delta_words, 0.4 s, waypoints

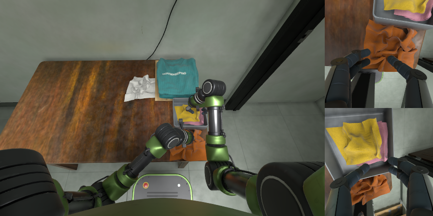R 199 734 398, 23 97 6, 97 -23 -4, 40, tips 0 -29 145, 12 28 146, -12 28 147. L 94 742 238, 2 97 24, 100 -3 3, 36, tips 0 27 145, 12 -26 147, -12 -26 146. Base. Head 0 60. Camera 859, 0 87 50, 100 0 0

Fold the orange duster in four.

R left 11 up 1 near 42 tipaway 3 cw 1 tipright 1 open 1t500500500i500500500m500500500 L left 20 down 36 near 69 tipnear 3 ccw 1 tipleft 3 open 1t500500500i500500500m500499500 B500500500 E501500
